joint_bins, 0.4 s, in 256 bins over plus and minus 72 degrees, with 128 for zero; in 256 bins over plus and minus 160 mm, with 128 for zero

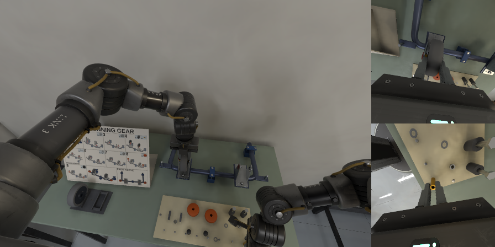R joints 61 27 -121 117 -59 -43 93, 275 -201 47, 0 0 -100, 99 -13 0, 13. L joints 86 5 -117 79 -63 0 -15, 533 79 170, 1 1 -100, 0 -100 -1, 30. Torso joints 925. Base. Camera 129 12 815, 68 10 -73, 15 -99 0

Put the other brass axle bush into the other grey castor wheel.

128 128 128 128 128 128 128 0 128 128 128 127 128 129 127 106 128 128 128 128
